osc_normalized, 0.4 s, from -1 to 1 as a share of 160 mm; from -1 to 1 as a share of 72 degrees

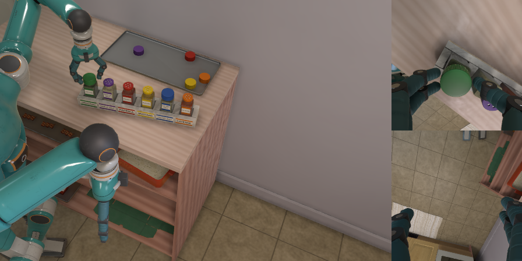R 510 -252 1150, 0 0 -100, 0 100 0, 126, tips 0 -75 146, 12 74 147, -12 74 147. L 304 337 998, 0 0 -100, 93 36 0, 48, tips 0 33 145, 12 -32 147, -12 -32 146. Base. Camera 666 -685 1947, 3 65 -76, 100 5 8

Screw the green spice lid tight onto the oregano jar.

[0.000, 0.000, 0.000, 0.000, 0.000, 0.000, -1.00, 0.000, 0.000, 0.000, 0.000, 0.000, 0.000, 0.000, 0.000, 0.000, -0.001, -0.002, 0.000, 0.000, 0.000, -0.043, 0.38, 0.000, -0.022, 0.000, 0.000, 0.030, 0.000, 0.000, 0.033, 0.000, 0.000, 0.000, 0.000]
